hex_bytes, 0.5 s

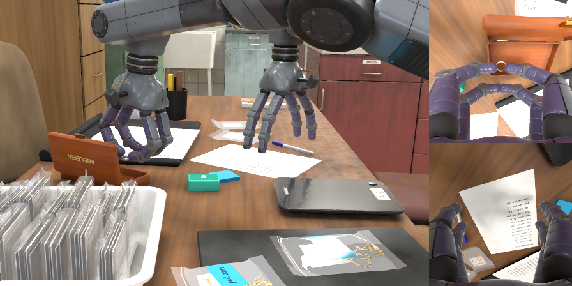R 157 287 1137, 0 100 0, -73 0 -68, 151, tips 22 -87 176, 22 87 176, -22 87 176, -22 -87 176. L -158 294 986, -12 99 7, -84 -14 52, 12, tips 22 16 156, 22 -15 156, -22 -8 155, -22 8 155. Camera 1101, 0 26 97, 100 -2 0

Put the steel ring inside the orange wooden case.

8008018008008008000008008008008008008008008008008008008008C6A3B9237DD7FF807FFF8007F27F7800800800800800800800800800
